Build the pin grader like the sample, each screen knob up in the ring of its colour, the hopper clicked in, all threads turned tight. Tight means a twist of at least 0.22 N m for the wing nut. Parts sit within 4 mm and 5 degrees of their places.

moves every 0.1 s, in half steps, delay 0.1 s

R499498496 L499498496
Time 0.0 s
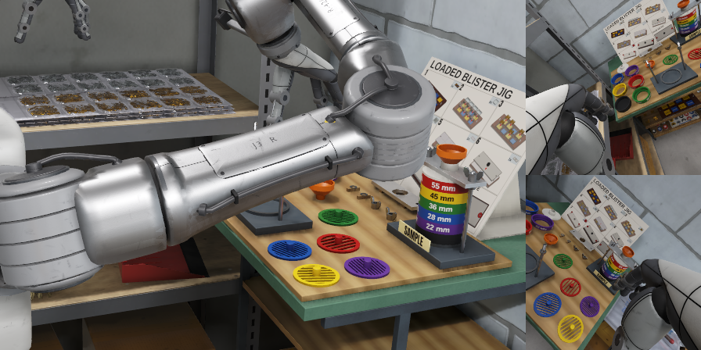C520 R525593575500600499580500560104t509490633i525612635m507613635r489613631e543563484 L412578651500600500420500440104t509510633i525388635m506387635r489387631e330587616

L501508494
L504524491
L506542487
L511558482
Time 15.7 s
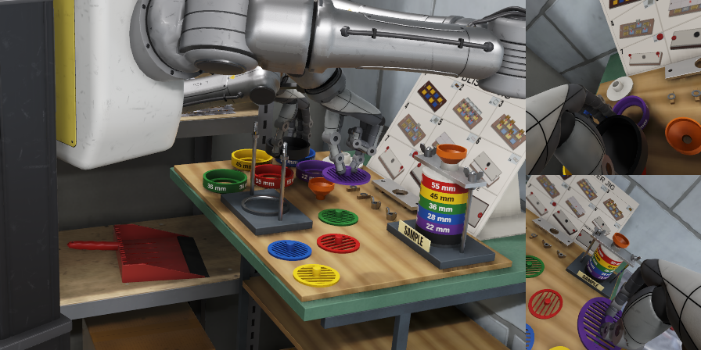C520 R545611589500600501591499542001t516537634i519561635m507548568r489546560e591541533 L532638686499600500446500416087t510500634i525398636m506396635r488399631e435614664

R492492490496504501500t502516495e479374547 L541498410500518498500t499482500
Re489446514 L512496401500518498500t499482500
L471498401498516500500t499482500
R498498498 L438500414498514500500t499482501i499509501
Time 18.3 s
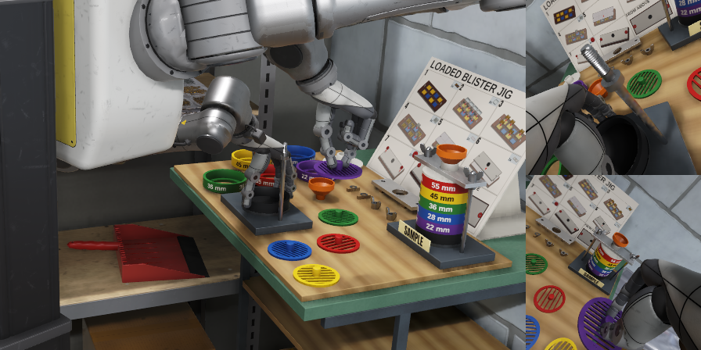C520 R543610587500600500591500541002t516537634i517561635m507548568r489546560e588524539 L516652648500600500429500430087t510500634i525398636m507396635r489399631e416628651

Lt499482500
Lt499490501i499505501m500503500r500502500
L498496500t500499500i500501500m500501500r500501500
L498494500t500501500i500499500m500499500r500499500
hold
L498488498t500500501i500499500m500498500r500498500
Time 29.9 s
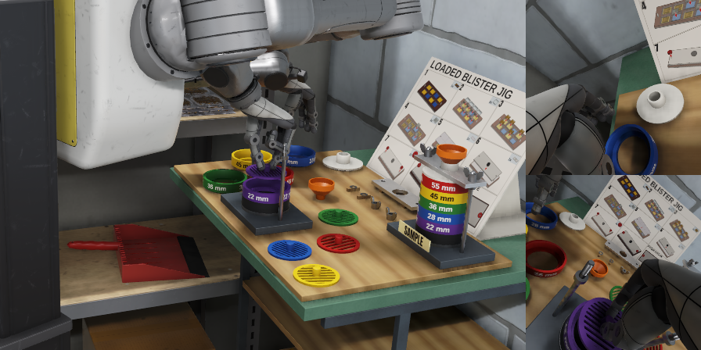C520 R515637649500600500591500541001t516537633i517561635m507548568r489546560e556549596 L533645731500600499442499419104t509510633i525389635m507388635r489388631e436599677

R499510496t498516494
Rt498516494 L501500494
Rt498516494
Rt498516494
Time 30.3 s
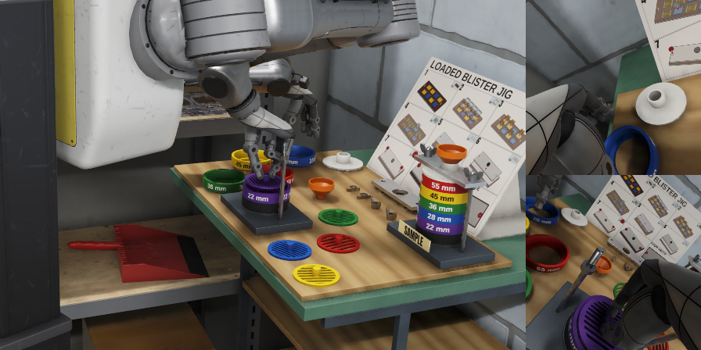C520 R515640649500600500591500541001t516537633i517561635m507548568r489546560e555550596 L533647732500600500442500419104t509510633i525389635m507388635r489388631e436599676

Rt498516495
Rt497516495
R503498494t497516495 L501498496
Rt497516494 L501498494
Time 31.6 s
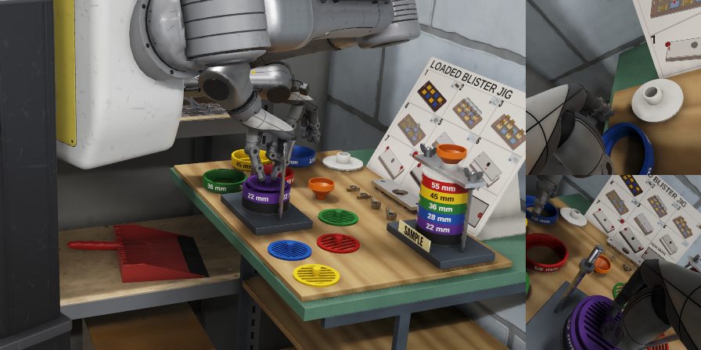C520 R515641649501600500591499542001t516537633i517561635m507548568r489546560e555552596 L534652731500600500442500419104t509510633i525389635m507388635r489388631e437601674

R500518498t497516494 L500518498
R499516496t497516494 L501508496
R499512496t497516494i503484494
R500506498t497516494
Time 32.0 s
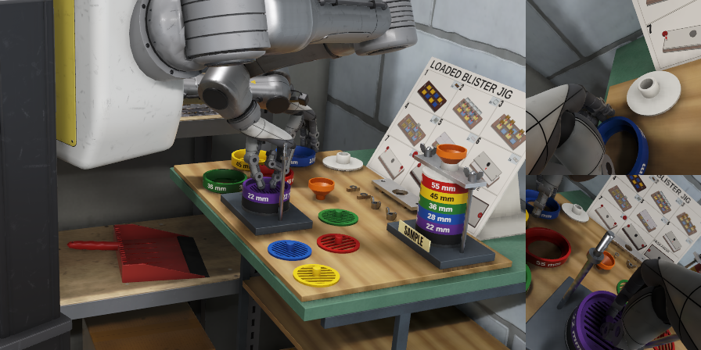C520 R516645649501600500591499541001t516537633i517561635m507548568r489546560e555554596 L534656732500600500442500419104t509510633i525389635m507388635r489388631e438602673

R500502498t497516494
Rt497516494
Rt496516495
Rt497513496i502488496 Lt501496501m500502500r500503500
Rt499505499i501495499 Lt501492501i500503500m500505500r500506500
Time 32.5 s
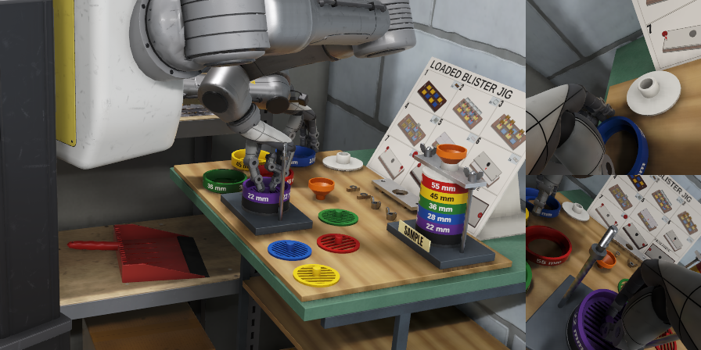C520 R516646649501600500591499541002t516537633i518561635m507548568r489546560e554554596 L534656731500600500442500419104t509509633i525389635m507389635r489388631e438602673

Rt500500499i500501500 Li500504500m500505500r500506500
Rt500499500 Lt501495500i500502500m500505500r500506500
Ri500501500 Li500496499m500505500r500506500
Rt500499500i500501500 Lt500500501i500493498m500505500r500506500
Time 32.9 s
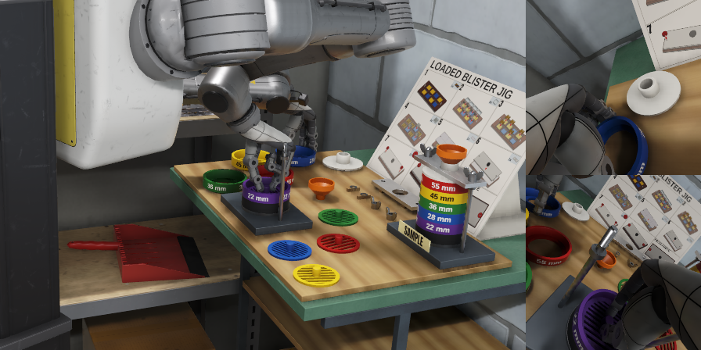C520 R516646649501600500591499541004t516535633i518562635m507548568r489546560e554554596 L534656731500600500442500419092t510503633i525395637m507394635r489395631e438602673

Rt500498500i500503500 Lt500498500m500501500r500500501
Rt500498500i499504500 Lt501488501i500501500m500502500
Lt501477501i499508502m500504500r500498500
Rt500501500i499503500 Lt501472500i499512502m500509500
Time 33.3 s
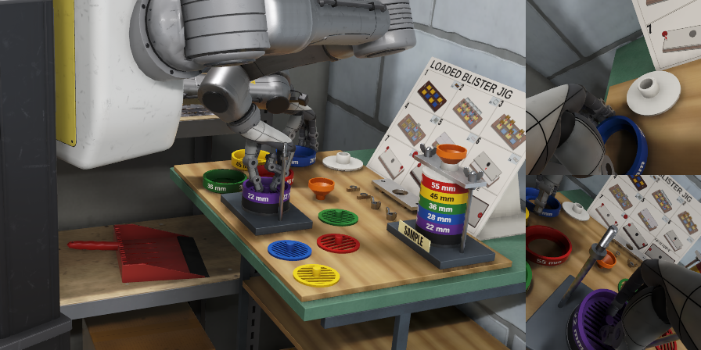C520 R516646649501600500591499541007t516533633i518564635m507548568r489546560e554554596 L534656731500600500442500419090t510500634i525393636m507394635r489397632e438602673

Ri499503500 Lt501475500m500511500
R500498498t500502500 Lt500475500m500512500
R500494498 Lt500475500m500511500
Lt500475500
R501494496t500499500i500501500m500500502r500498504 L498496498t500474500
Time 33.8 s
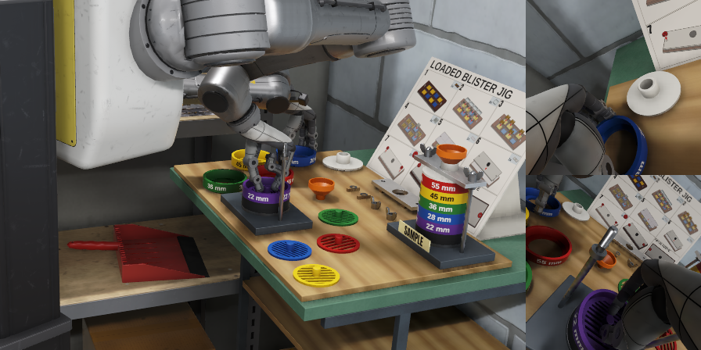C520 R516646649501600500591499541007t516535633i517567635m507548568r489546560e554554596 L534656731500600500442500419088t510499634i525395637m506395635r489397631e438602673

R499480496m500499508r500497507 L499482496t500474500
R499462496t500498500i500501500m500499506r500497507 L499464494t500474499i499507501
R493442493500494500500t500499501m500497506r500499506 L501446484t500474499
R484428489500488500500t500499501m500499504r500500505 L503436470t500474499e497482514
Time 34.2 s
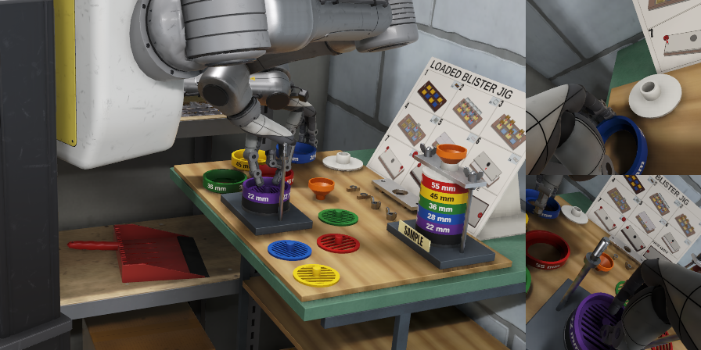C520 R515640649501600500591499542008t516533634i517569635m507547574r489543567e556549596 L534651731500600500442500419088t510499634i525395637m506395635r489397631e436601675

R461426481500480500500 L505434448t500475500
R437436468500474500500m499500502 L507438426t500475500
R421462455500470500500m499501502 L510452410t500475500
R419488443500468500500 L512464401t500474500
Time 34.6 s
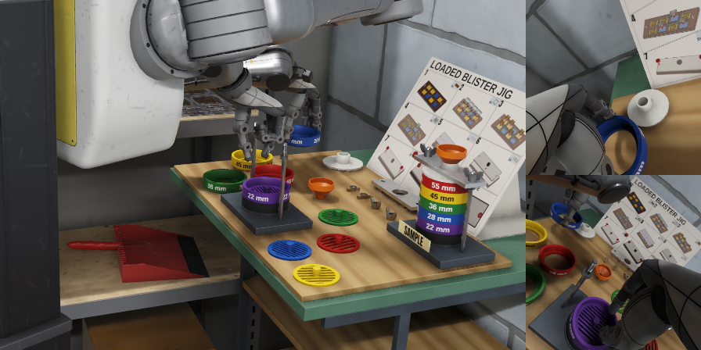C520 R507627646501600501584499554008t516533634i517569635m507546578r489543571e555540597 L535640721500600500442501419088t510500634i525395637m506395635r489397631e434601676

R458512427500466500500m500501502 L513478395t500474500
R507526416500464502500 L513484395t499474500
R550532418498464502500 L515486393t499474500e522518478
R571532423498464500500 L516488391t499474499e525516476
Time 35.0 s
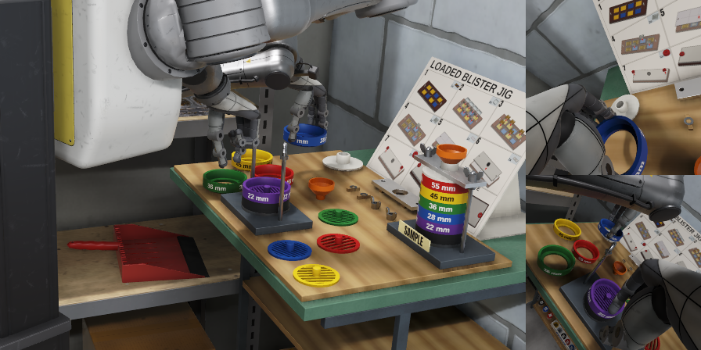C520 R499629629500600501565499576009t516532634i517569635m507547580r489543571e559538593 L537633697501600500442501419088t510500634i525395637m506395635r489397631e437606670

R578530429500466500500 L513488393t499474499
R576530430500470502500 L509488394t499474499
R573534432498474500500 L499488394t499475500
R571536436498476500500 L488488396t499475500
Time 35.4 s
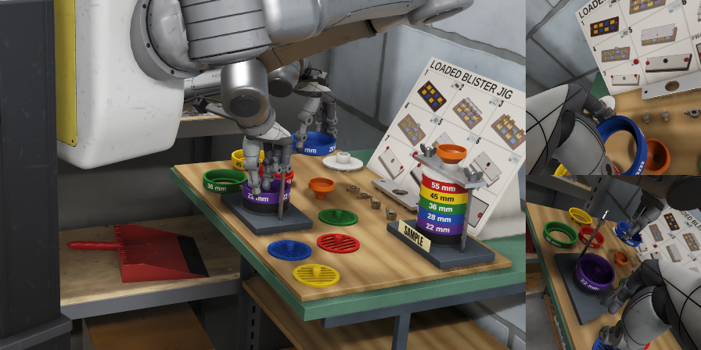C520 R516637614500600501544500590009t516532634i517569635m507547580r489543571e575536574 L539631675501600500442501419088t510499634i525395637m506395635r489397631e442611664

R561536444500484500500 L466492406t499475500e501524474
R547534456 L442496416t499474499e481528480
R527532474 L425502432t499474499e465532481
R512526490 L418508448t499474500e452532483
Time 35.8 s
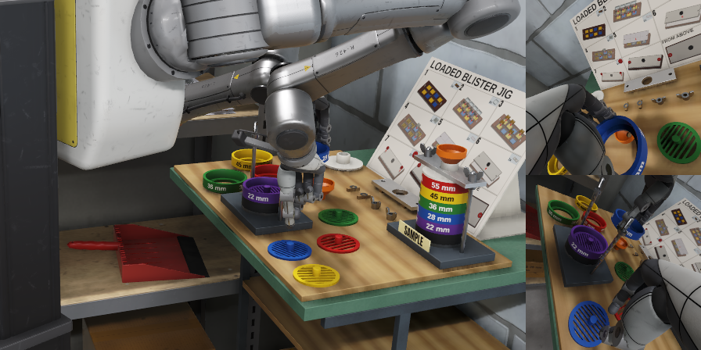C520 R529645603500600501535500594009t516532634i517569635m507547580r489543571e583538560 L531629655501600501442501419088t510500634i525395637m506395635r489397631e438618658

R503516496 L430520463t499474500e452528485
L446532472t499474500e457524488
R498500500 L471534482t499474499i500507501e469516490
L489530492t498474499
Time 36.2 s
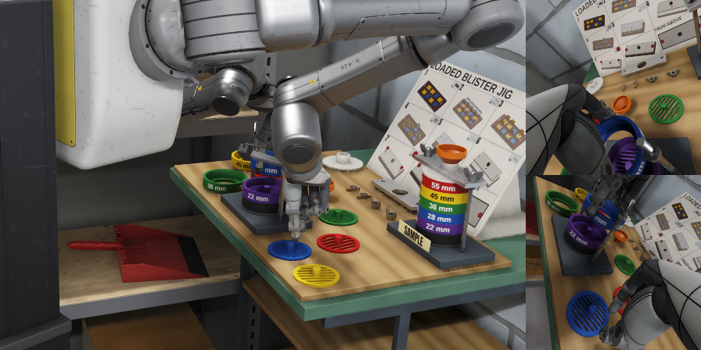C520 R530648602500600500536500593009t516532634i517569635m507547580r489543571e583540559 L517634648501600500442501419088t510500634i525395637m506395635r489397631e428623656

L496518497t498474499
Lt498475500
Lt498475500
Lt498474500
